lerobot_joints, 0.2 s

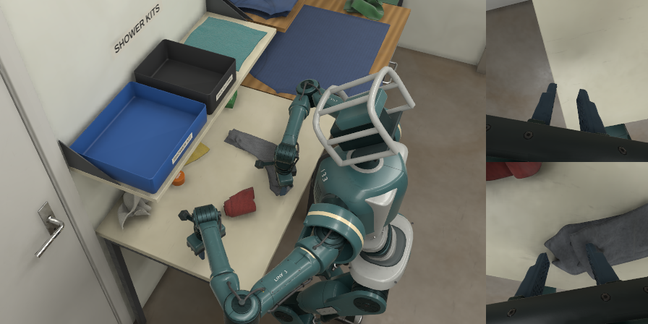R joints 75 33 -93 131 -111 97 64, 304 -105 809, 8 -12 -99, 56 -82 14, 54. L joints 96 70 -97 120 -90 84 -155, 395 291 889, 7 -4 -100, -43 -90 1, 30. Torso joints 320. Base. Camera -55 982 2255, 28 -59 -76, -91 -41 -1
{"right_j1.pos": 75.1, "right_j2.pos": 32.7, "right_j3.pos": -93.5, "right_j4.pos": 130.7, "right_j5.pos": -110.6, "right_j6.pos": 97.0, "right_j7.pos": 64.1, "right_grip.pos": 49, "left_j1.pos": 96.2, "left_j2.pos": 70.4, "left_j3.pos": -96.8, "left_j4.pos": 120.3, "left_j5.pos": -90.3, "left_j6.pos": 83.9, "left_j7.pos": -155.4, "left_grip.pos": 28, "t1.pos": 319.6, "forward.pos": 0.0, "left.pos": 0.0, "turn_left.pos": 0.0}

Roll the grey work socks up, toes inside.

{"right_j1.pos": 74.3, "right_j2.pos": 32.7, "right_j3.pos": -94.2, "right_j4.pos": 130.4, "right_j5.pos": -111.9, "right_j6.pos": 96.4, "right_j7.pos": 64.0, "right_grip.pos": 49, "left_j1.pos": 96.2, "left_j2.pos": 70.4, "left_j3.pos": -96.8, "left_j4.pos": 120.3, "left_j5.pos": -90.3, "left_j6.pos": 83.9, "left_j7.pos": -155.4, "left_grip.pos": 28, "t1.pos": 319.6, "forward.pos": 0.0, "left.pos": -0.2, "turn_left.pos": 0.0}
